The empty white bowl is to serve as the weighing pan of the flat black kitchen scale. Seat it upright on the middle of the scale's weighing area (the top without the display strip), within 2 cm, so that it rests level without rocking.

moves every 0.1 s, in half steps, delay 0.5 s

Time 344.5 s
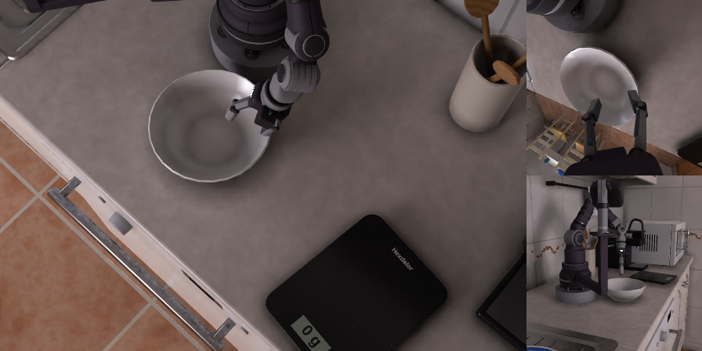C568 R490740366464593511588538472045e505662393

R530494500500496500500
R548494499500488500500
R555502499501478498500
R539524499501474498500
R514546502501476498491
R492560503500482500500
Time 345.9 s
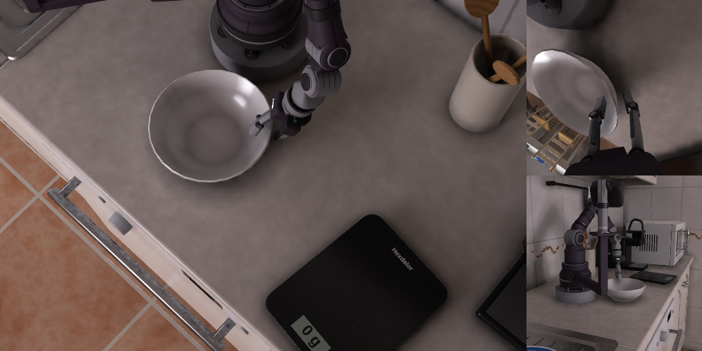C568 R496752367463593505592538489027e510667388

R500500500
hold
hold
hold
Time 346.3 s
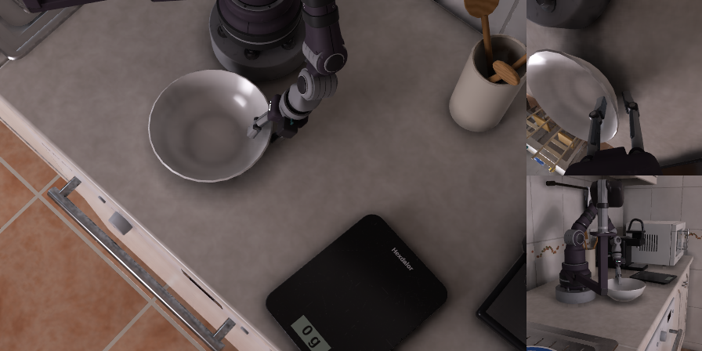C568 R496753367463593505592538488027e510668387

hold
hold
hold
hold
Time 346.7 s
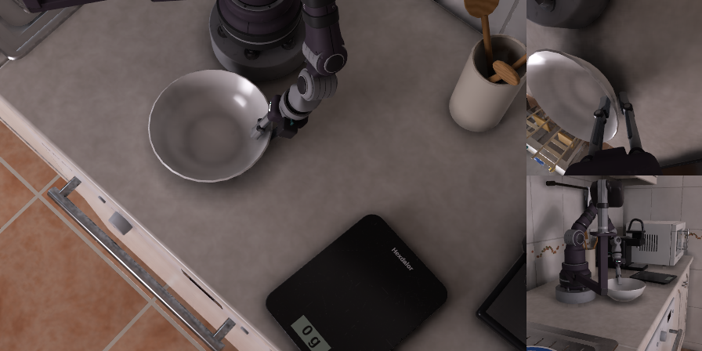C568 R495753367462593505592538488005e510668387

R503490499
R503478499
R503458497
R502446496
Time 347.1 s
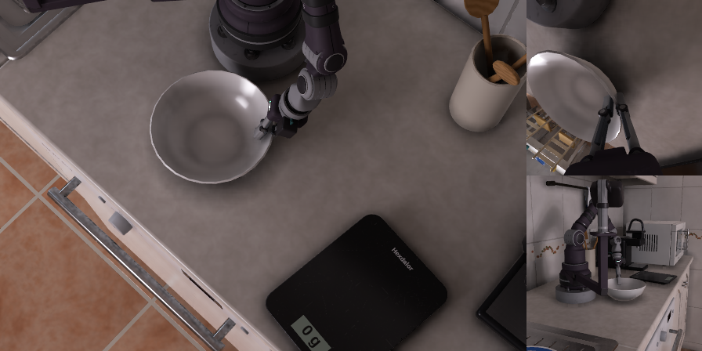C568 R495753367462592505592538488004e510668388

R505446493
R508458492
R508476492
R504488495
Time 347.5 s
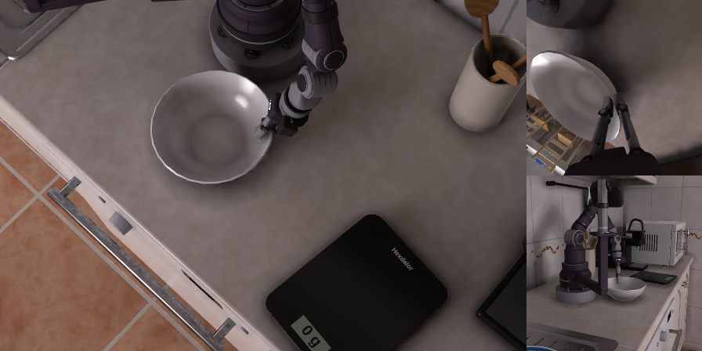C568 R496750367464593505592537489004e509666389

R501494498499500502500
hold
hold
R500498500500500504500
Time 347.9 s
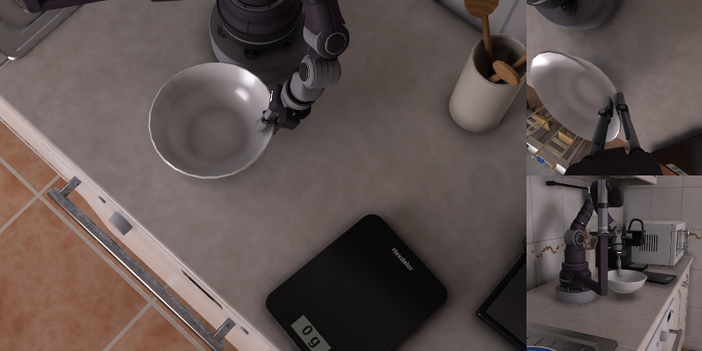C568 R497742365464593505592537488004e508662393

hold
hold
hold
R509496495501494503500
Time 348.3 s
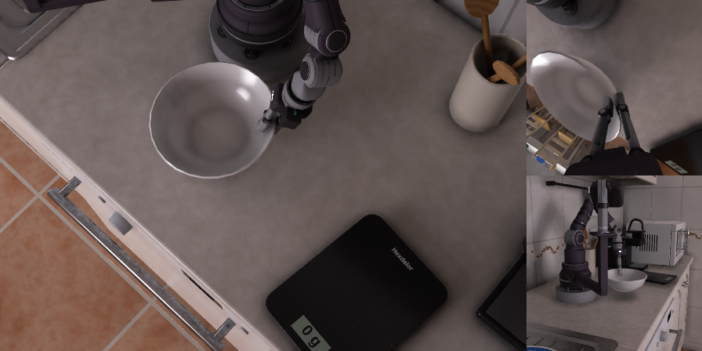C568 R497742365464593505592536488004e508662393

R520494489501488503500
R535492480501478503500
R547490472500468504500
R556490465501460503500
R560490460501456503500
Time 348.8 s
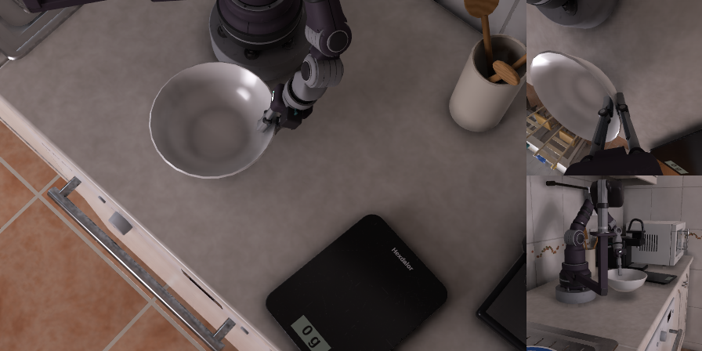C568 R497742365463593504592537489004e508662393

R561490459499454502500
R559490458499454502500
R557492457499454502500
R556492456499454502500
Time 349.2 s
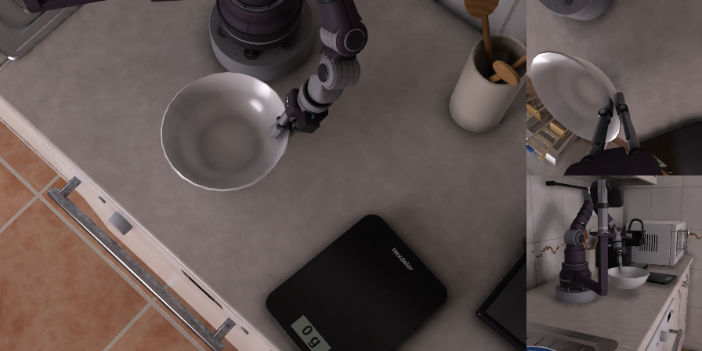C568 R504741361462593499592538504004e511664393

R554492455499452502500
R553494453499452502500
R549494451499452502500
R547494451499454502500
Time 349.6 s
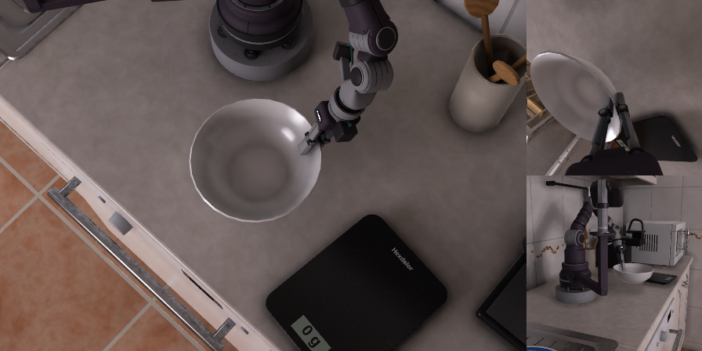C568 R516740353465593488587537532004e516667393

R545496450499454502500
R543496449497454501500
R542498446497454501500
R539498445497454503500
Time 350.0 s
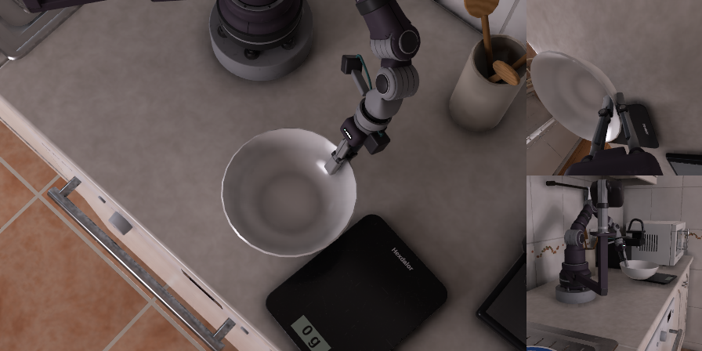C568 R524739346470593479575537555004e519670392

R536502446497456503500
R533506449497458501500
R525518456497466501500
R519526465497474501500
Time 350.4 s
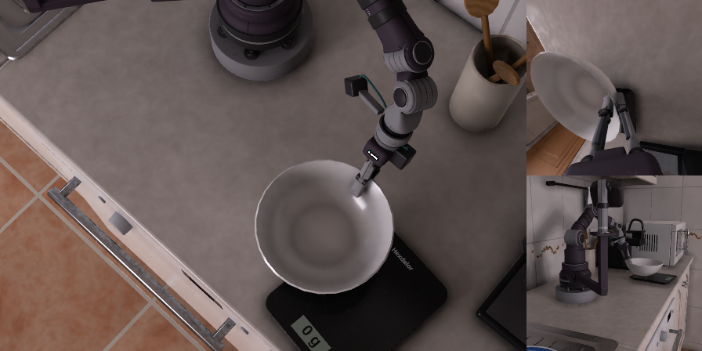C568 R532739337477593472557536574004e522675389

R512530477
R505528487
R502526494
R501522498
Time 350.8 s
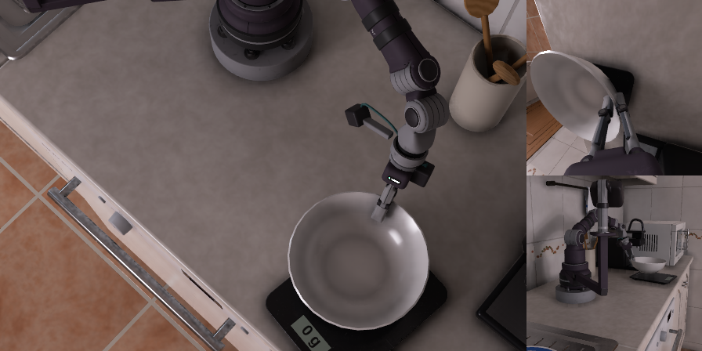C568 R537741330483593468540536584004e523681385

R500514500
hold
hold
hold
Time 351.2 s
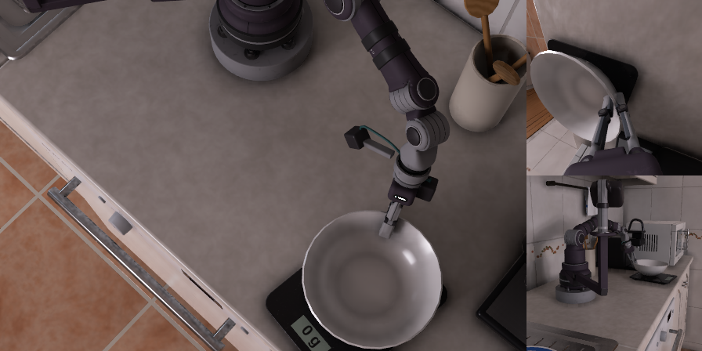C568 R538746327485593467535537586004e523686383

R498504499501500498517
hold
R500502500
hold
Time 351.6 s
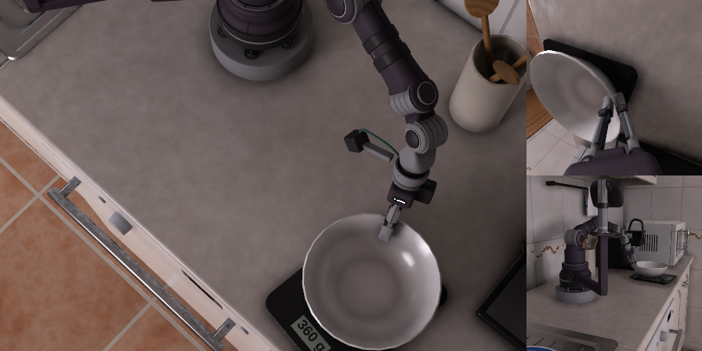C568 R539748327485593465535538586004e524687383

hold
hold
R500498500500500500523
R502484505
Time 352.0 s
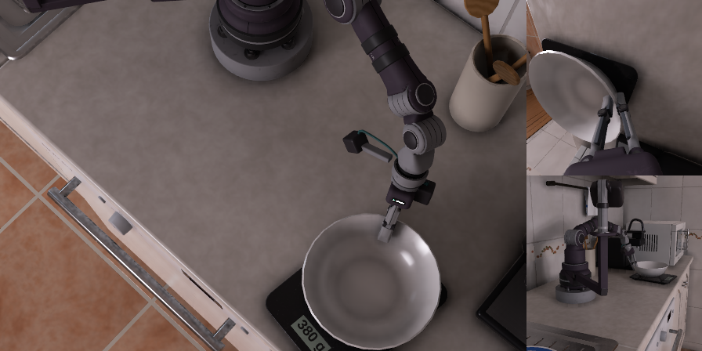C568 R538748327486593465535537586016e524687383

R505464513500500500538
R510436524
R513412531500500500540
R513402531500500500540
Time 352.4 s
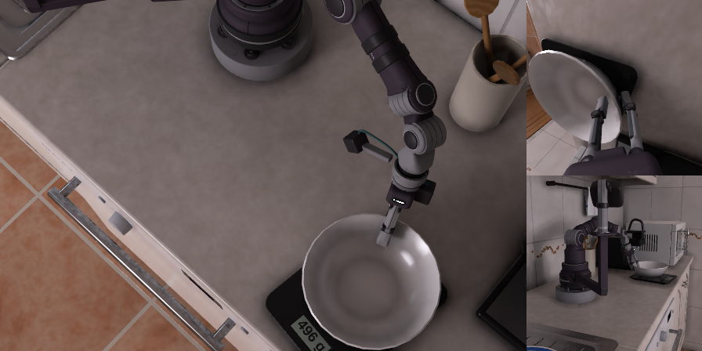C568 R538748327486593465535537586026e524687383

R512404529500500500533
R508422521
R505442513
R503468508
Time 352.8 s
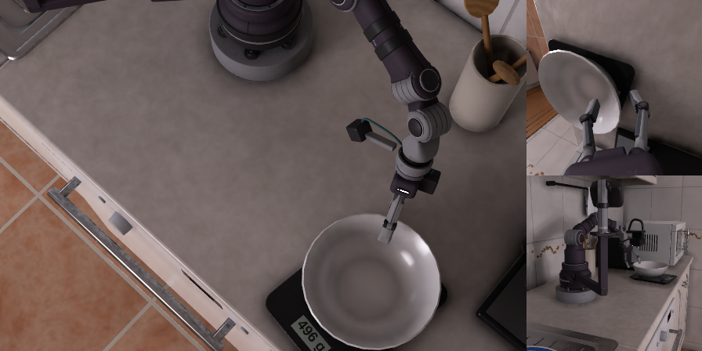C568 R540739330486593465535537586059e524680386

hold
hold
R500498500
hold
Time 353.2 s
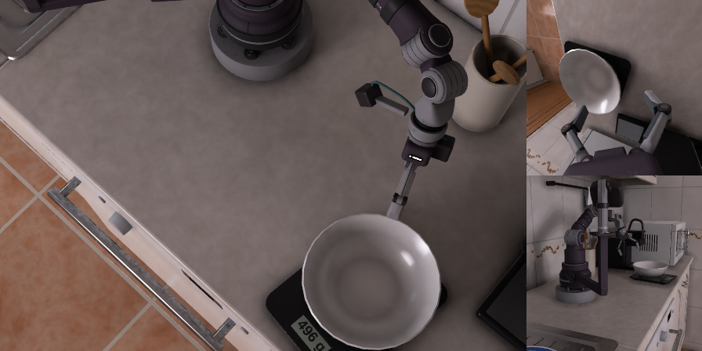C568 R541724335486593465535538586092e523674391

hold
hold
hold
hold
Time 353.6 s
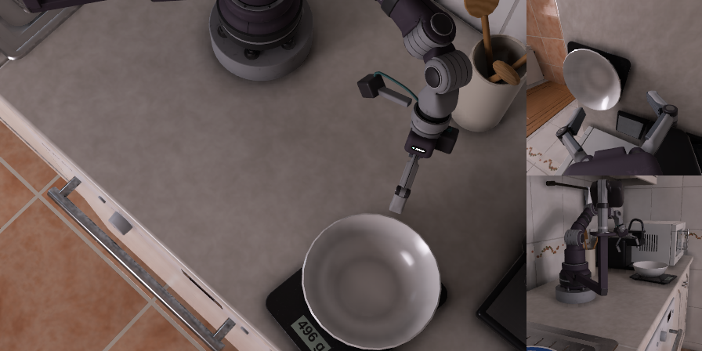C568 R541723335486593465535537586092e522673391

hold
hold
hold
hold
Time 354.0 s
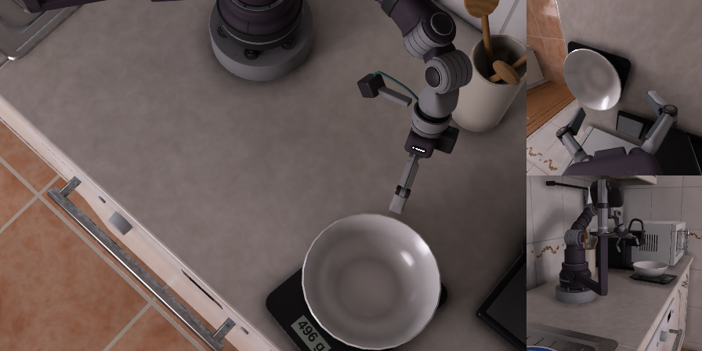C568 R541723335486593465535537586092e522673391

hold
hold
hold
hold
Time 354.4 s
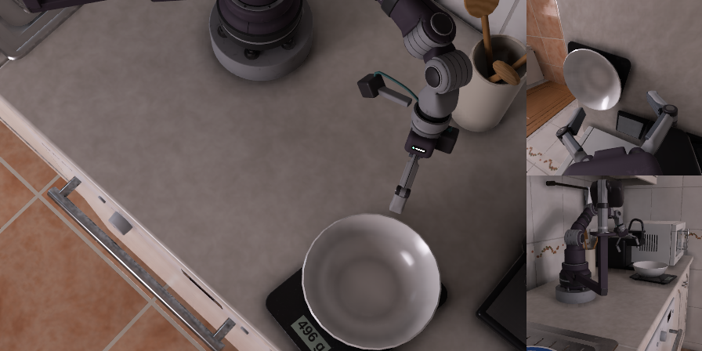C568 R541723335486593465535537586092e522673391

done
